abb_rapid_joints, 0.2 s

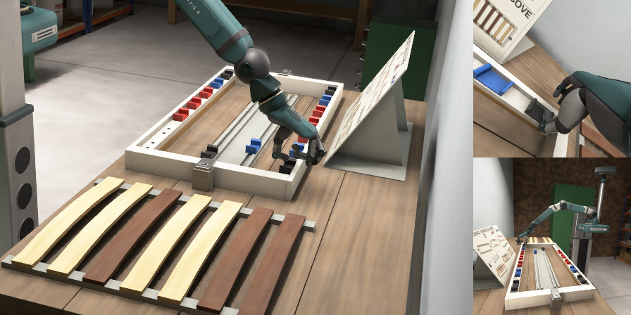R joints 95 71 61 10 -2, 15 -735 56, -2 -1 -100, -5 -100 1, 22, tips 17 21 107, 16 73 108, 6 43 74. Torso joints 716. Base. Camera -1313 -934 649, 89 22 -40, 27 -96 7
MoveAbsJ [94.6,71.1,61.1,10.2,-1.8], vmax, fine, tool0;
g_MoveTo 21.6;
Set_thumb [16.8,21.4,106.6];
Set_index [16.5,72.9,107.7];
Set_middle [6.5,43.2,74.1];
Set_torso [716.1];
Set_base [0.0,0.0,0.0];

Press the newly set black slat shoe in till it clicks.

MoveAbsJ [94.3,74.2,57.3,11.4,-0.1], vmax, fine, tool0;
g_MoveTo 21.5;
Set_thumb [16.8,21.5,106.6];
Set_index [16.4,71.8,107.7];
Set_middle [6.5,43.2,73.8];
